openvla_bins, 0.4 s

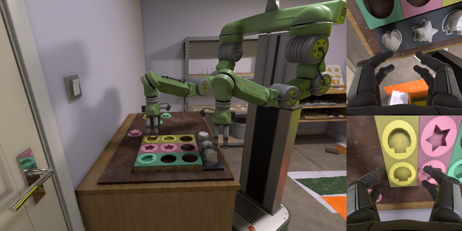R -96 80 884, 3 95 32, -3 32 -95, 83, tips 18 -49 146, 18 49 147, -18 50 146, -18 -49 147. L 200 110 739, 3 94 33, 26 -33 91, 47, tips 19 31 147, 18 -31 147, -18 -31 147, -18 31 146. Base. Camera 456, -3 -95 -33

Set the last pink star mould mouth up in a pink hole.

79 111 182 129 134 130 167 128 128 128 128 128 128 128 128 128 128 128 128 128 128 128 128 128 128 94 128 128 128 128 128 128 128 128 128 128 128 128 128 128 128
